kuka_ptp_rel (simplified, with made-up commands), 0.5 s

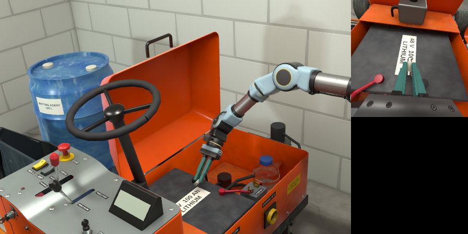R joints 47 84 16 57 -137 -50 -123, 799 -428 59, 51 53 -67, 72 -69 1, 12. Torso joints 506. Camera 879 999 1060, -1 -89 -45, -99 5 -9

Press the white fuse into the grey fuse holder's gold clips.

PTP_REL {A1 11.09, A2 -7.86, A3 2.16, A4 20.31, A5 0.58, A6 5.40, A7 -11.30}
GRIP(0.5)
SET_torso({t1 -1.4})
